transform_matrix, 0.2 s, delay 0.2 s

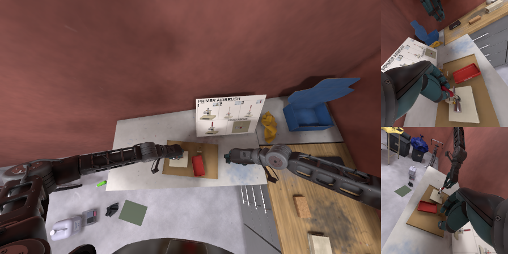R 330 -191 272, 0 1 -100, 12 99 1, 21, tips 15 29 124, 23 65 125, 6 65 125, -10 40 66. L 343 99 163, -1 -1 -100, -42 91 -1, 5, tips 14 -36 124, 24 -55 125, 6 -57 125, -10 -42 56. Base. Head 6 69. Camera 216 6 969, 36 4 -93, 11 -99 0
right matrix: -0.993 0.117 -0.003 0.330 0.117 0.993 0.009 -0.191 0.004 0.009 -1.000 0.272; gripper: 0.021; thumb: 0.015 0.029 0.124; index: 0.023 0.065 0.125; middle: 0.006 0.065 0.125; ring: -0.010 0.040 0.066
left matrix: -0.906 -0.423 -0.014 0.343 -0.423 0.906 -0.015 0.099 0.019 -0.007 -1.000 0.163; gripper: 0.005; thumb: 0.014 -0.036 0.124; index: 0.024 -0.055 0.125; middle: 0.006 -0.057 0.125; ring: -0.010 -0.042 0.056
base: 0.000 0.000 0.000
head: 0.106 1.199

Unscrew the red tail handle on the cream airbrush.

right matrix: -0.993 0.117 -0.003 0.330 0.117 0.993 0.008 -0.191 0.004 0.008 -1.000 0.272; thumb: 0.015 0.028 0.124
left matrix: -0.394 -0.919 0.000 0.343 -0.919 0.394 -0.006 0.097 0.006 -0.002 -1.000 0.165; gripper: 0.000; thumb: 0.016 -0.050 0.119; index: 0.022 -0.048 0.123; middle: 0.006 -0.053 0.123; ring: -0.010 -0.041 0.057
